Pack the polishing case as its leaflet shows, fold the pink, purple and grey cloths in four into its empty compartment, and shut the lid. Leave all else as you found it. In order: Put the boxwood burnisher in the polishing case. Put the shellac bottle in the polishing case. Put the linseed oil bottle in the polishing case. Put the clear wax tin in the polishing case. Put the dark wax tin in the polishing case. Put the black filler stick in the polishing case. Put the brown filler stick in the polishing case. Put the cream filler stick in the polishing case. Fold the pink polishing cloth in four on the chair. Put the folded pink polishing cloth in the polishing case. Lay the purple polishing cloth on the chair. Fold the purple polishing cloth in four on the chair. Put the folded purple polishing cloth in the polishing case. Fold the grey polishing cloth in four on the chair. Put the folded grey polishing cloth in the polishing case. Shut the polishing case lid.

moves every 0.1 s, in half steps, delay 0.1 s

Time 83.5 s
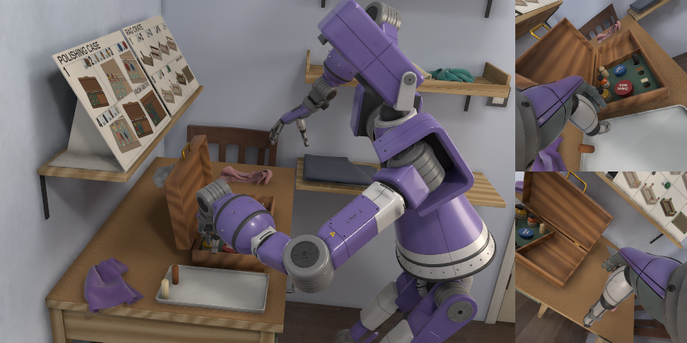C523 R534650663500600500400500505096t515488623i521606624m504606625r487607622e594541643 L475681538500600500527500404029t515475624i524431625m506431625r490460566e531643463

L452502475498472500500
L450502479500472502500m500499500
L448502481500472502500
L448502483500470500500t500501500i500499500
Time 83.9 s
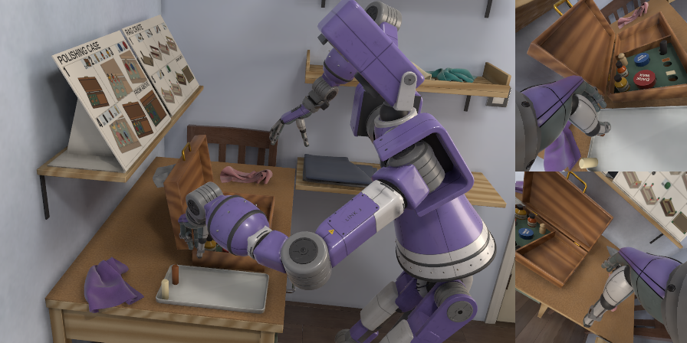C523 R534650663500600500400500505096t515488623i521606624m504606625r487607622e594541643 L464682533500600500547500412031t515476624i524430625m506430625r490460566e530641464

L452506485500472500500
L456510485500474500500
L470516489500482502500
L484520494500492502500
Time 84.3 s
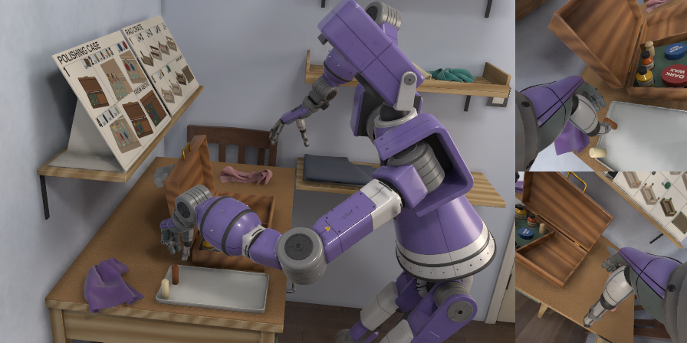C523 R534650663500600500400500505096t515488623i521606624m504606625r487607622e594541643 L455684530500600500563500422032t515477624i524430625m506430625r490460566e528641467

L494528496
L498532500
L500534500
L500530500
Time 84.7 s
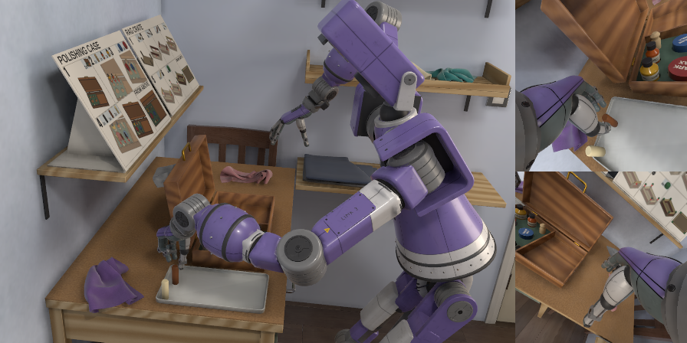C523 R534650663500600500400500505096t515488623i521606624m504606625r487607622e594541643 L454691530500600500563500422032t515477624i524430625m506430625r490460566e529644468

L500522500
L500514500
L500506500
hold
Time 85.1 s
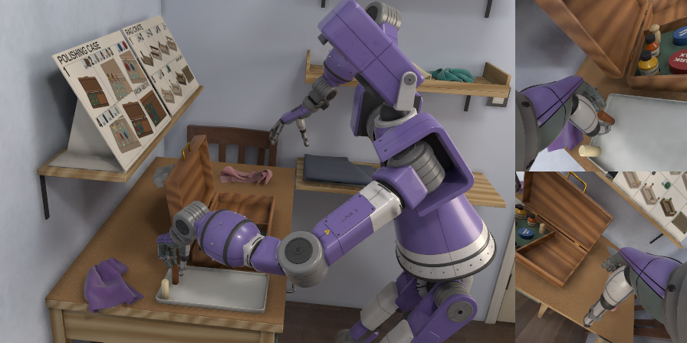C523 R534650663500600500400500505096t515488623i521606624m504606625r487607622e594541643 L454694530500600500563500422032t515477624i524430625m506430625r490460566e529645469

hold
L500500500
Lt500497500i500502500m500503500
Lt500495500i500505500m500505500
Lt500495500m500505500
Lt500496500i500505500m500505500
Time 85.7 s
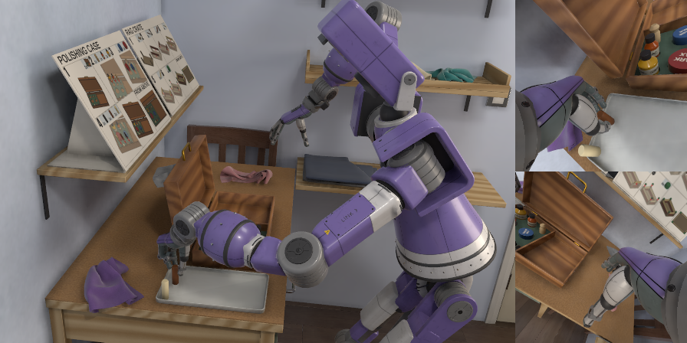C523 R534650663500600500400500505096t515488623i521606624m504606625r487607622e594541643 L454694530500600500563500422023t515472624i524434625m506434625r490460566e529645469

Lt500496500i500505500m500505500
Lt500496500i500505500m500505500
Lt500496500i500505500m500505500
Lt500496500i500505500m500505500
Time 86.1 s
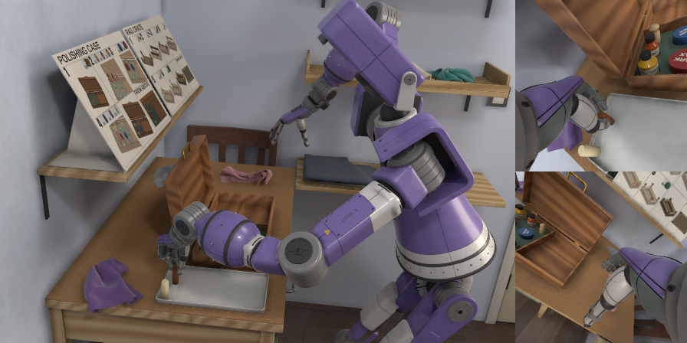C523 R534650663500600500400500505096t515488623i521606624m504606625r487607622e594541643 L454694530500600500563500422014t515469625i524440625m506439626r490460566e529645469

Lt500501500i500505500m500500499
Li500505500
Li500505500
Lt500497500i500501500
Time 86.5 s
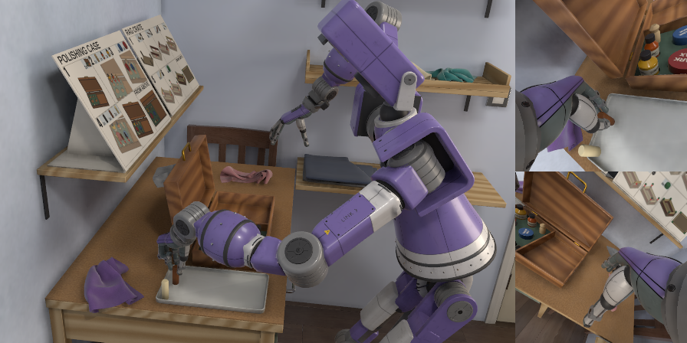C523 R534650663500600500400500505096t515488623i521606624m504606625r487607622e594541643 L454694530500600500563500422013t515470625i524445626m506440625r490460566e529645469

Lt501492498i499501499m500502500r500500499
Lr500500497
Li499503498m500503499
Lr500500497
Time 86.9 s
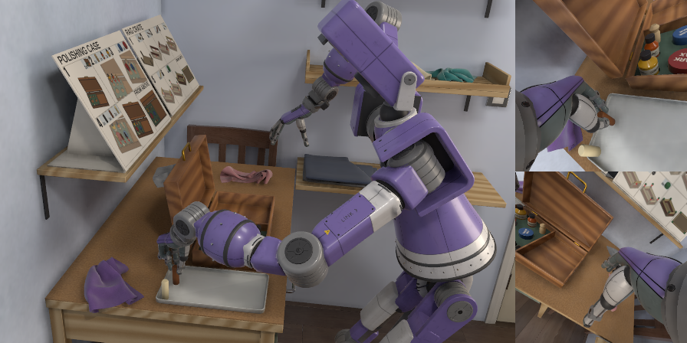C523 R534650663500600500400500505096t515488623i521606624m504606625r487607622e594541643 L454694530500600500563500422011t515467624i524444625m506439625r490459563e529645469

Lt500494498i499505498m500504498r500500497
Li499504499
Lr500500497
Lr500499498
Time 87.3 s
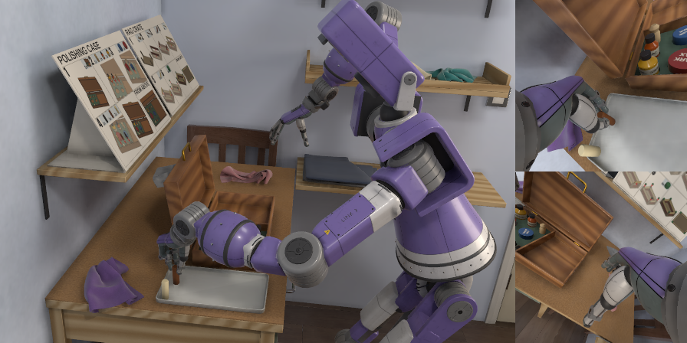C523 R534650663500600500400500505096t515488623i521606624m504606625r487607622e594541643 L454694530500600500563500422010t515468624i524445625m506440625r490459560e529645469

L500492500
L500484500
L500472500t501493499r500499499
L500460500
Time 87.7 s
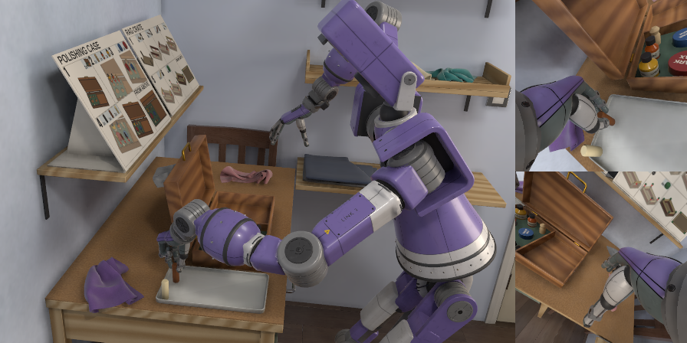C523 R534650663500600500400500505096t515488623i521606624m504606625r487607622e594541643 L454691530500600500563500422010t515468624i524445625m506440625r490458558e529644468

L500454500
L502452502
L512458504
L528470506
